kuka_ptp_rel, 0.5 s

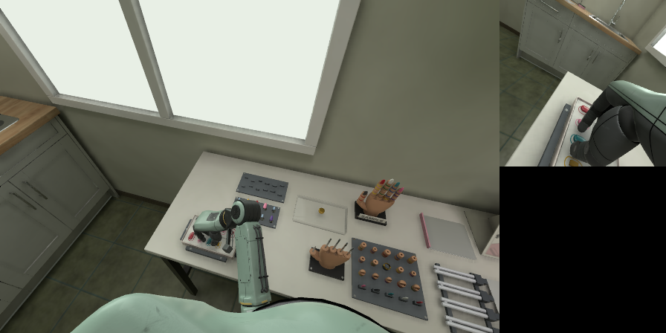R joints -48 1 110 37 -93 -51, 249 394 46, -12 1 -99, -33 94 5, 9, tips 19 36 149, 21 75 151, 8 53 88, -13 48 78. Torso joints 669. Base. Head 41 49. Camera 89 52 847, 50 44 -75, 66 -75 0

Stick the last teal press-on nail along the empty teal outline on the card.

PTP_REL {A1 0.11, A2 0.59, A3 0.19, A4 0.02, A5 -0.75, A6 0.74}
GRIP(4.1)
SET_thumb({thumb_x 0.0, thumb_y 5.2, thumb_z -1.0})
SET_index({index_x 0.1, index_y -2.8, index_z 0.0})
